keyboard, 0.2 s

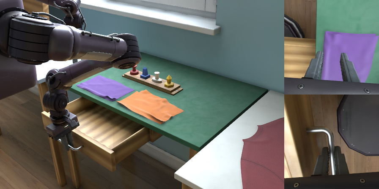R -308 758 1009, 7 100 7, -66 10 -74, 10. L -304 584 1380, 0 100 0, 67 0 74, 32. Base. Camera 1430, -2 47 88, 100 4 0

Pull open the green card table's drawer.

R> a24 s27 k2 j2 x9
